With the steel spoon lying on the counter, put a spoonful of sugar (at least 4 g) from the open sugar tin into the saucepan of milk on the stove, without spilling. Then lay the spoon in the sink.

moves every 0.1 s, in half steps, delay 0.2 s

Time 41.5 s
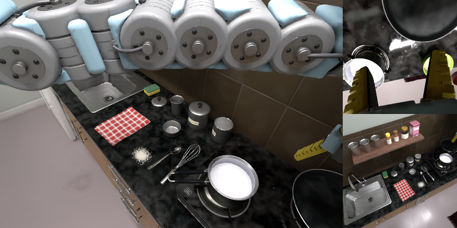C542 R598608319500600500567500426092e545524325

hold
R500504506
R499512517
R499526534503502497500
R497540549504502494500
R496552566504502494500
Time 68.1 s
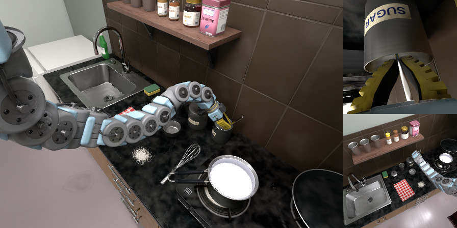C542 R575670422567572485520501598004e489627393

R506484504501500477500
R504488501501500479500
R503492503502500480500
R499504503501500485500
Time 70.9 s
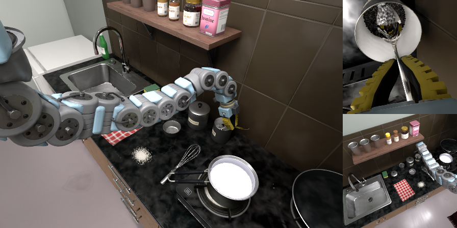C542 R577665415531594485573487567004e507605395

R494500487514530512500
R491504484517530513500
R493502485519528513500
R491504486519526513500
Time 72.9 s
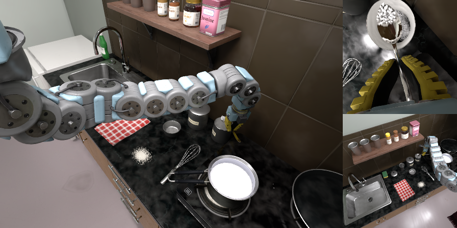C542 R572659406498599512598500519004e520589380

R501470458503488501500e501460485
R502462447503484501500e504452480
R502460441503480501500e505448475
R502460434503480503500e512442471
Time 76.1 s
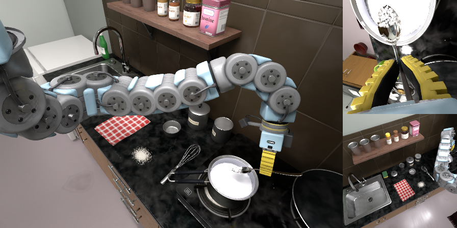C542 R571623330503589454552538576004e514576365

R496490514464502487500e469532554
R494490515464502487500e470528556
R494488515464502487500e473538547
R494488515464500487500e476552535
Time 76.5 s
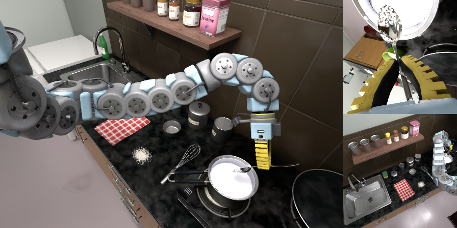C542 R570621332510574433558550564004e508583376

R494492515462500487500e474552538
R494494515464502487500e478548537
R495492516466502486500e480542534
R494494515466502486500e482538535
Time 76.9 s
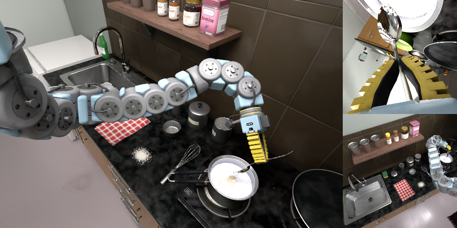C542 R569619336516552416564560548004e503593384

R494498515469502489500e485534530
R495500510474500492500e488530523
R496498506483500493500e490514516
R497500505491500497500
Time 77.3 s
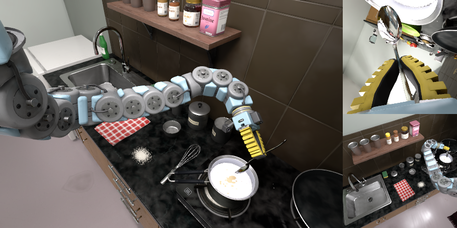C542 R568618339519529406570563534004e499601391

hold
hold
hold
hold
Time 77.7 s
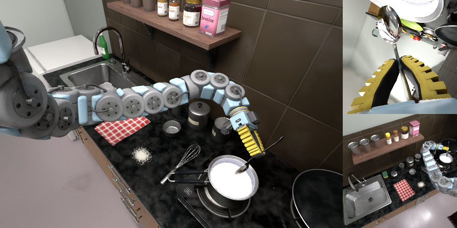C542 R568618339519525405571563531004e499602392

R503498503504498499500
R509498508508494498500
R516496511511488496500
R522494516516484497500
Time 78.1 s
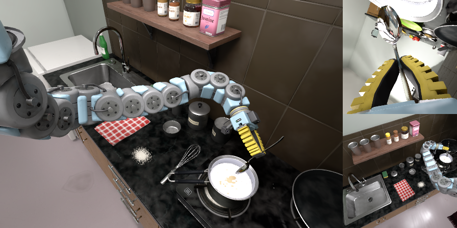C542 R568617340521528406571562534004e498600392

R527492518520482496500e484470490
R530492520522480495500e489492474
R528490516519480494500e499518452
R526490515515482495500e509532438
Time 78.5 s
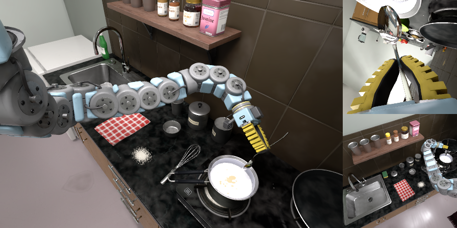C542 R574616344533539414567554551004e496596389

R523496518514484498500e514524445
R520498517514484498500e515514451
R527496518518480496500e519506441
R534494520524476496500e526498431
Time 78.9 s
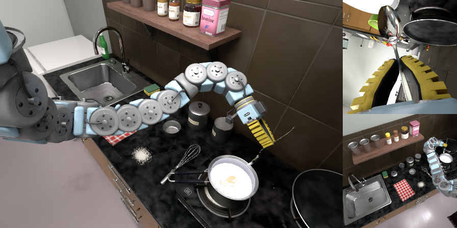C542 R579614348546547425561545565004e499601378

R537492524526474496500e531498429
R536490526526474496500e533502433
R533492525526476496500e531504439
R532492521525478494500
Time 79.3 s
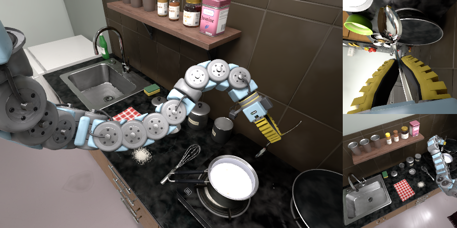C542 R586612353559557444549530582004e504601364

R533492523523478494500
R530496528524476496500
R521502537522478495500
R510512549517484494500
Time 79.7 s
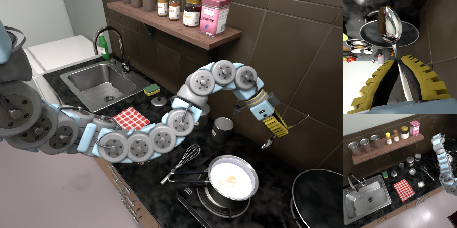C542 R593611359569563465535513593004e509600354

R497524562512490498500
R488534573508492499500
R479540578506494498500
R476544580504496499500
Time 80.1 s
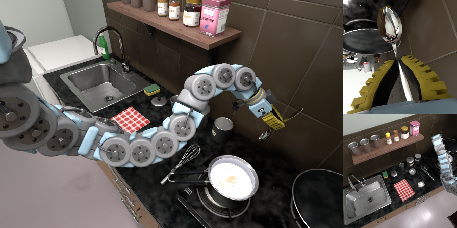C542 R593615373573564478526503597004e508604357

R476544581504498499500
R477542583504498499500
R477540583504496499500
R476540581
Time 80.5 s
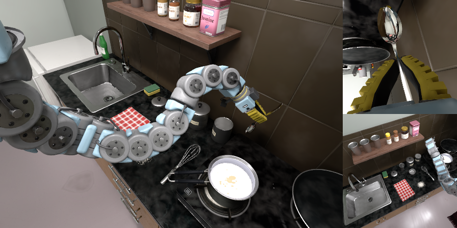C542 R588625391574564482524500597004e502610369

R476542580502496499500
R474542582504496499500
R478536575504496499500
R481532563
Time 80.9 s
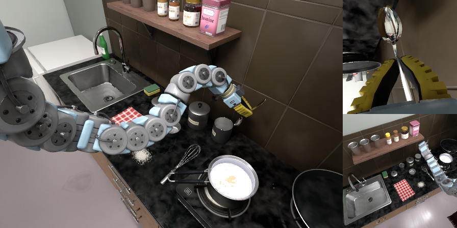C542 R583634409575564485521498598004e496614382

R486522549502498499500
R490514533502498499500
R496508514502498499500
R499502504
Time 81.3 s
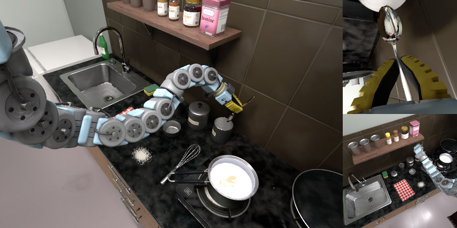C542 R580640420576564487520497598004e491616390

hold
hold
hold
R500500500
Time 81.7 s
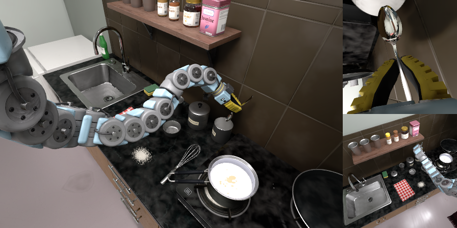C542 R579640420576564488519496598004e491616390

hold
hold
R494528502507502496500
R489558506512504492500
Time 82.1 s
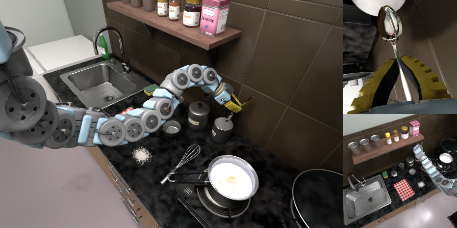C542 R579640420576564487519496598004e491616390

R487578506507502489500
R491580511498500488500
R495576510493500492500
R499566509492500496500
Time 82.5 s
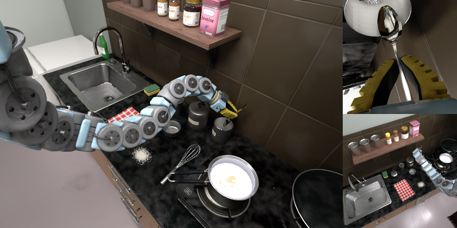C542 R577656422580559488521491597004e486627389

R499548504
R496534501
R496520499502498508500
R494512502506498517500
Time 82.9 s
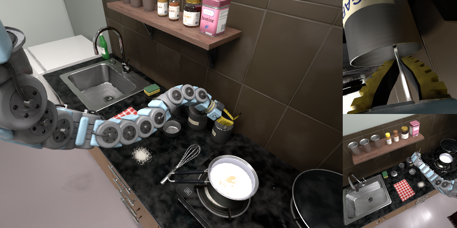C542 R577667423581557486521494598004e483631392

R492508501506498523500
R489510499503498528500
R493514498499500534500
R494514496497500535500
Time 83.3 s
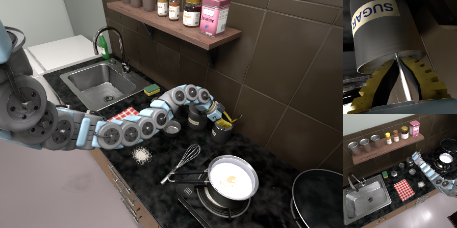C542 R575670423571570489521494598004e487628391

R495504497500500525500
R497498497501500515500
R501494497502500508500
R506490498504502507500
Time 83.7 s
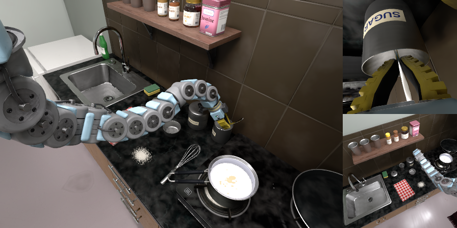C542 R574671422557582489521499598004e493621394

R509486495510508511500
R512480492514514517500
R513482487514520518500
R510488486516526518500
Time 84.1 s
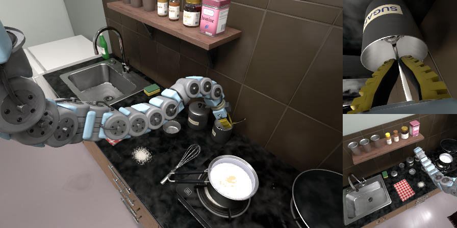C542 R576668421549587492527494596004e498615393

R508488487515532514500
R505494484513534513500
R501496483511534513500e521448514
R501494483511534513500e521442514
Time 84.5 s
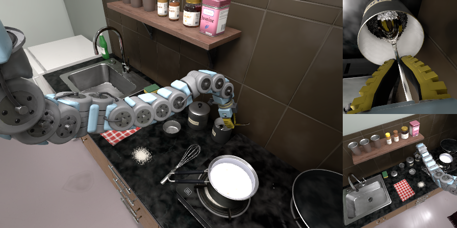C542 R577666418537593492549488586004e504606394

R498496486511534513500
R493498485511532513500
R494498483511530515500
R496500482514530517500
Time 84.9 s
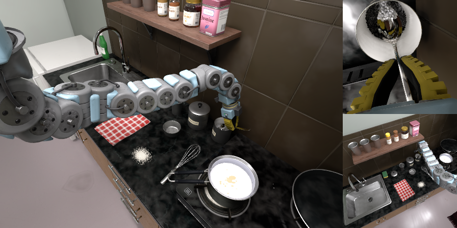C542 R577666414525596492570487570004e509595396

R497502484518530517500
R495502485521528518500
R493502484521522520500
R496496487523518520500
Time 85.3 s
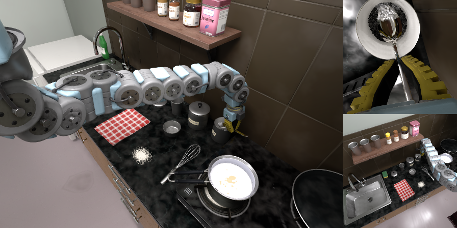C542 R576667411512599500586490551004e517586391

R496488489519514521500
R501476491517510520500
R501470496509504516500
R501470496501500510500
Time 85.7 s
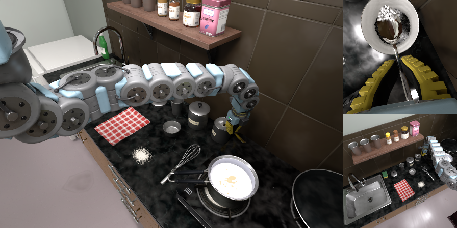C542 R575664408498599514592496539004e525580382

R500480500500500506500
hold
hold
hold
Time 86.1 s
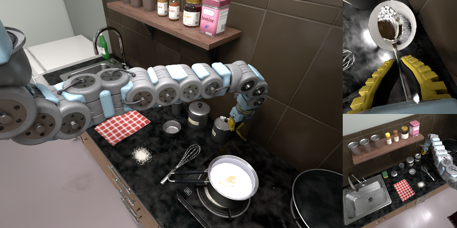C542 R575660408493599515592501539004e528579380

hold
hold
hold
R502494493500498500500
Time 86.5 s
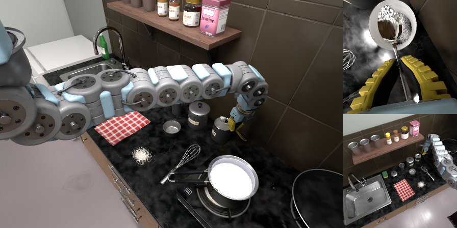C542 R575660408493599515592501539004e528579380

R500486481502496499500
R498478467503492501500
R498470454501488502500
R498464444501484502500
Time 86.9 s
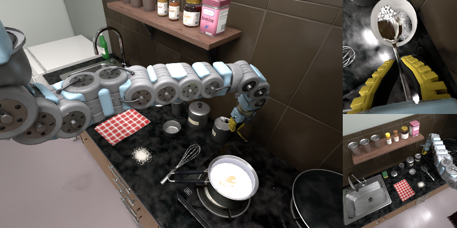C542 R575657404492598516591500542004e528576378

R495460441501484504500
R497458438501484504500
R498456437503482503500
R497456438503482503500
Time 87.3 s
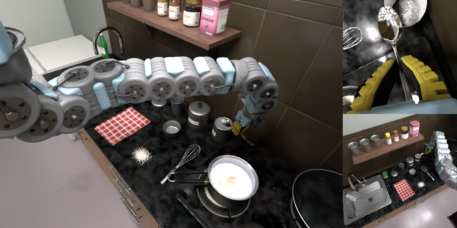C542 R574649391489598517585500552004e527569371

R496458436501484504500
R495460439501484504500
R495462439501482504500
R496466436501482502500
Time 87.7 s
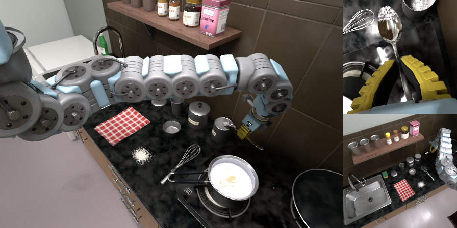C542 R573639378486597518578500563004e527565364

R497470434501482502500
R495482432499482503500
R496488430499482503500
R495492428500482500500
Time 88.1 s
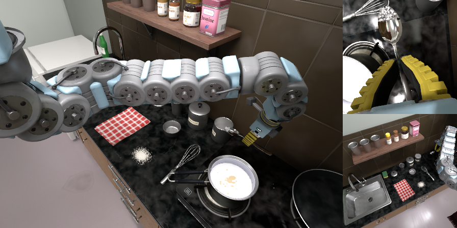C542 R573633364483597516569500573004e527564356

R497494427500482500500
R494496430498480501500
R497496432497480499500
R497496432499482498500
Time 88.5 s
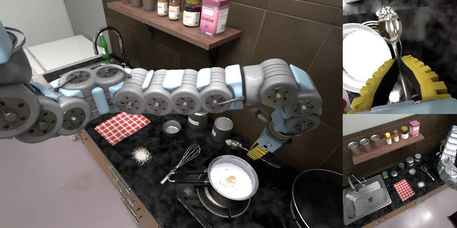C542 R572632348481597514558500582004e528565348

R496496430499482498500
R497494438495484497500
R495492451489486497500
R496490470480490496500
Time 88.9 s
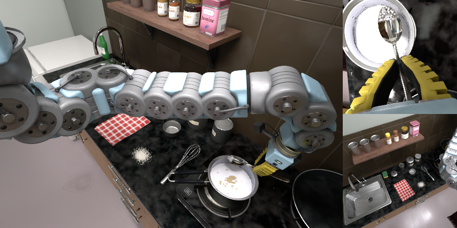C542 R571631333481598510546500589004e528564341

R499486484472494492500
R497486497468498492500
R495488504465500490500
R499486509463500489500
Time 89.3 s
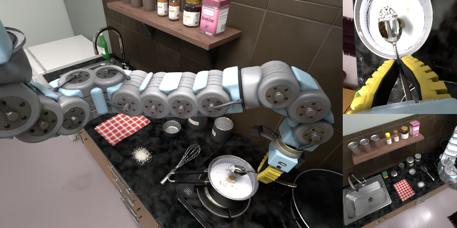C542 R570628328486599491542514590004e524566348

R499486511463502489500
R497488509463502489500
R497486509462502487500
R497488509463502489500
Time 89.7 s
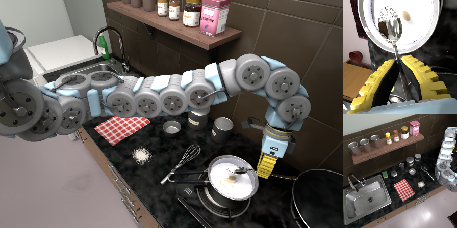C542 R569625330494593465545534583004e518573361

R495490510463502489500e465470585
R496490512463500489500
R494490521458498488500
R491492518460500486500e465512566
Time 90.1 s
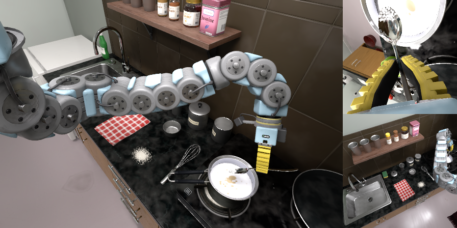C542 R569622331500581442550550570004e512574375

R496490508462502487500e473516553
R494492521465500488500e476534548
R494494513464502487500e481550538
R494496515465502488500e484546535
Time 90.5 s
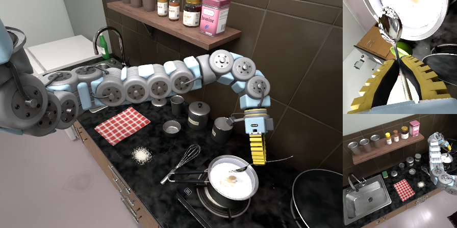C542 R567620335507560421556563553004e506581386

R496496514465502488500e488540533
R496498514467502488500e491536530
R496496512469502489500e495540525
R497498509479502492500e496528514
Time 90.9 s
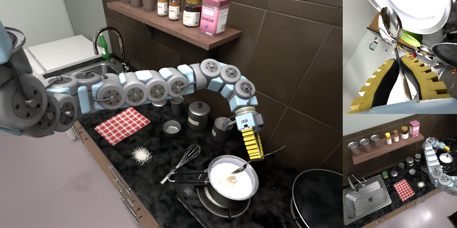C542 R566619338510536407563569534004e503590394

R497500505486500496500e499518511
R495498504e497494509
R489496506501500502500e493472511
R475490519504500501500e480458521
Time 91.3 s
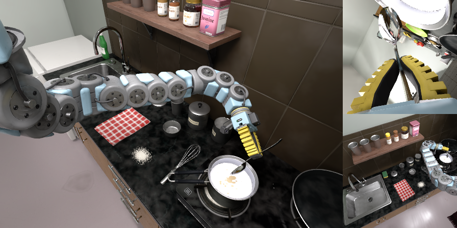C542 R565619339511525404566571526004e502594396

R457486531504500501500e461462528
R438492543
R427498547
R423512555
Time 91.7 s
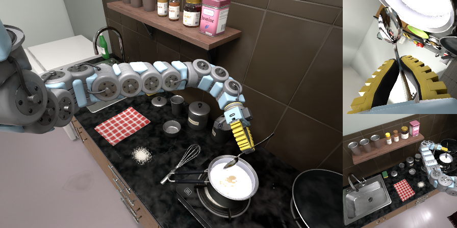C542 R557617345512527405565570528004e494587401

R425530554
R424544552
R424552552
R423558553e470474537
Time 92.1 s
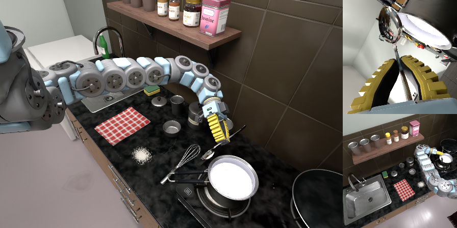C542 R540622357512527404565570528004e479588409

R424558552e487452538
R426554558e485470538
R434546549e483488531
R454534528e499492521
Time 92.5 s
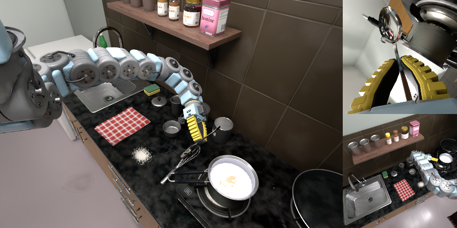C542 R524635368512526404565571528004e472584416

R473520519e502492514
R488510508e502498506
R496502501
R500498500500502500500
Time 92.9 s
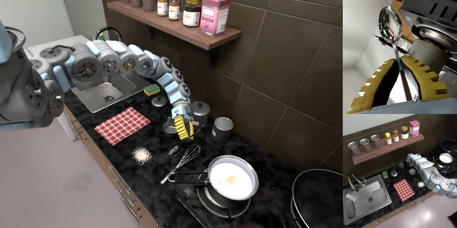C542 R517640373511527404565570528004e471583420

R500500500
hold
hold
B500506500
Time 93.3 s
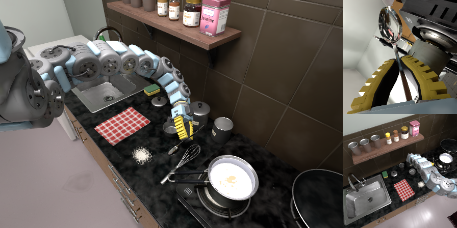C542 R517640373510527404566570527004e471583420

B500517500
B500529500
B500540500
B500549500
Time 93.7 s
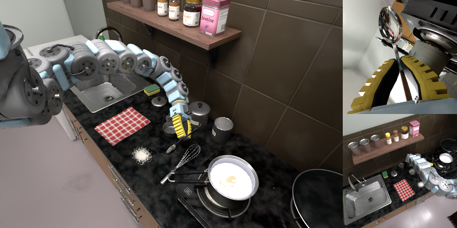C542 R513640377510527404566570527004e467583425

B500557500
B500562500
B500564500
B500564500
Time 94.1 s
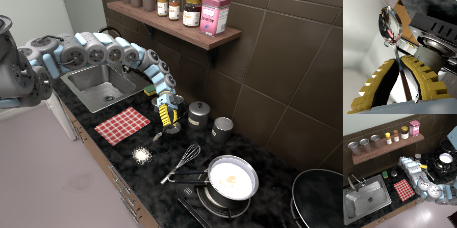C542 R496640395510527404566570527004e451583443

B500562500
B500557500
B500550500
B500542499
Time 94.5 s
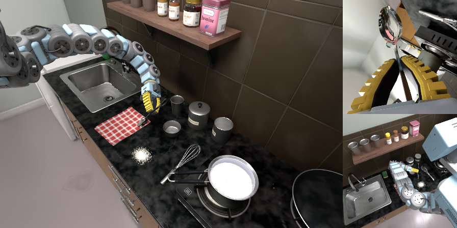C542 R478640416510527404566570527004e432583463

B500533499
B500521500
B500509501
hold
